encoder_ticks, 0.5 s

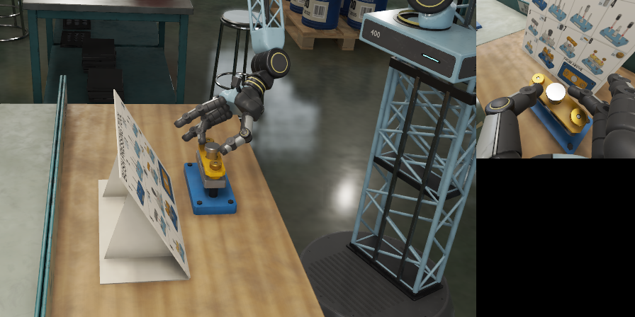R joints 48 64 31 129 -29 -45 56, 697 -50 147, 79 30 -54, 35 -94 -1, 46, tips 0 -36 175, 30 103 173, 0 34 177, -30 100 173. Torso joints 702. Camera 1528 1165 928, -52 -70 -49, -83 56 9
2595,2781,2404,3514,1714,1531,2680,46,0,-36,175,30,103,173,0,34,177,-30,100,173,702

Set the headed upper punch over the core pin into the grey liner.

2638,2672,2440,3617,1732,1535,2697,60,0,-43,176,30,124,158,0,41,178,-30,124,157,702
